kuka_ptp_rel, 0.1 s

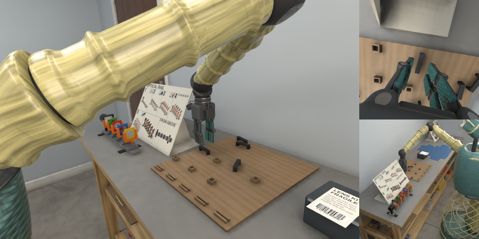R joints 121 41 44 101 -70 -63 -11, 758 -255 934, -1 0 -100, 84 -55 -1, 36. Torso joints 638. Base. Camera -7 -617 1284, 81 50 -30, 50 -86 -8

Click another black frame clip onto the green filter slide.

PTP_REL {A1 -0.61, A2 -0.02, A3 -0.07, A4 0.03, A5 -0.66, A6 0.68, A7 0.06}
